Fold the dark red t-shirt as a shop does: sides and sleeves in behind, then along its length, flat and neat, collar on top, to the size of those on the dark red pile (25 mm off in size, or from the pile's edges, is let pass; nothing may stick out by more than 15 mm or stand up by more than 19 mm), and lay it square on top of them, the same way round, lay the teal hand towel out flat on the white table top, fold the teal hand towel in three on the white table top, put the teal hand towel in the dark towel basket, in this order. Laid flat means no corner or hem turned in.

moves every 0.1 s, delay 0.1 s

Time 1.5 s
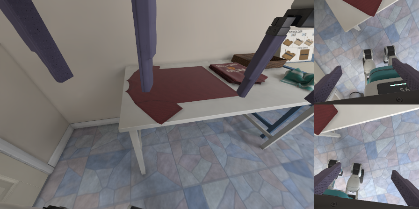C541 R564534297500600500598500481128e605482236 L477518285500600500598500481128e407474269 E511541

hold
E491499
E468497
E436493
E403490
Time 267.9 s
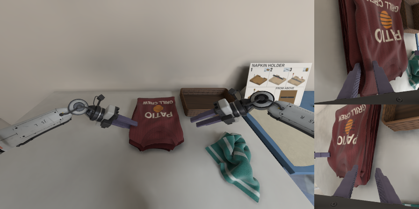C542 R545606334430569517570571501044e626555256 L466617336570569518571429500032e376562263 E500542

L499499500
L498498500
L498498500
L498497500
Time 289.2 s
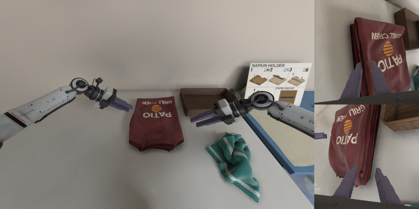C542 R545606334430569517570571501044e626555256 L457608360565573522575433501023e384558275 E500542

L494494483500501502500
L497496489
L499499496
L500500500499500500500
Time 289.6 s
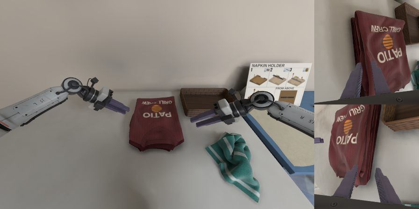C542 R545606334430569517570571501044e626555256 L455605353563575522576436500023e380556271 E500542

hold
hold
L507501493499501505496
L514503487499501510491
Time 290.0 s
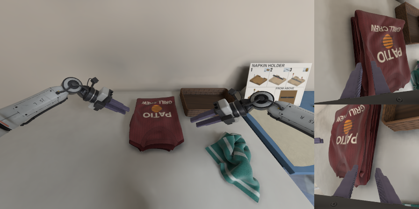C542 R545606334430569517570571501044e626555256 L454605353563575521576436501023e380556271 E500542

L515503485499501512500
L513503486498501511487
L512503488498501511500
L511504489498501511497
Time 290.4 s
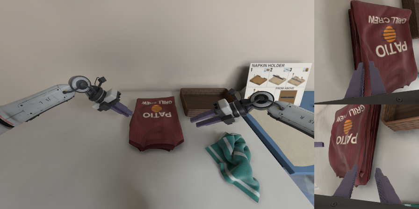C542 R545606334430569517571571501044e626555256 L460606347550584518586449501010e382553274 E500542

L509504490498501511500
L507504492499501511495
L504505495499501512500
L503506496498501511500e514490514
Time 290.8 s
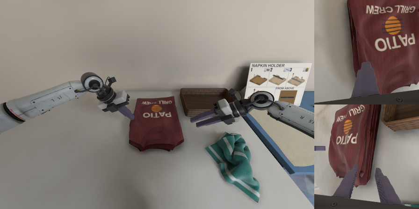C542 R545606334430569517571571501044e626555256 L465608343535592516593464501000e387551280 E500542

L503508498499500506500e510495509
L503511500
L502515500
L502517500
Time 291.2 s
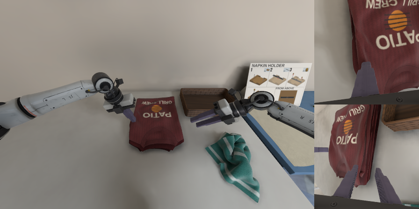C542 R545606334430569517571571501044e626555256 L466612342526596514597474501000e391549284 E500542

L502515500
L501511500
L500506500
L500502500
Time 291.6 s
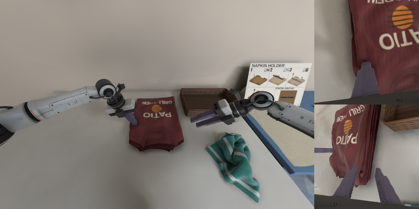C542 R545607334430569517571571501044e626555256 L467618342526596514596474501000e392552284 E500542

L500494503
L500487506
L500483511
L500483515
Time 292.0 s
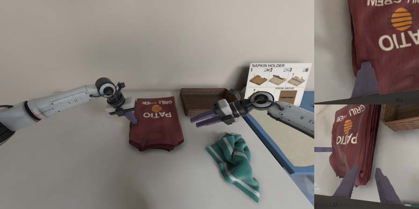C542 R545607334430569517570571501044e626555256 L467616343526596514596474501000e392551284 E500542

L500489521
R500499501500500500497 L500497524
R499497507501501498500 L500507519
R498495513501501497500 L500515511
